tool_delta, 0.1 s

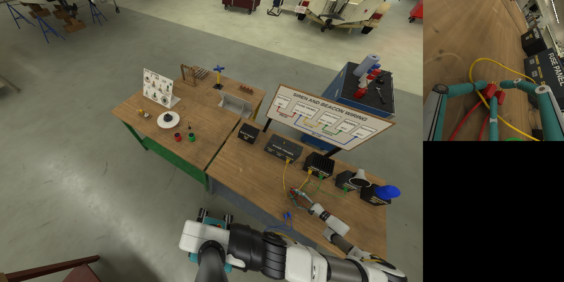R 602 1097 245, -43 48 77, 64 -44 63, 28, tips 0 -21 200, 17 11 200, -17 10 200. Base. Camera 1124, -1 84 54, 100 1 0

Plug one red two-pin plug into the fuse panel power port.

R499500501502501499493t500505499i496497499m504497499 B500500500
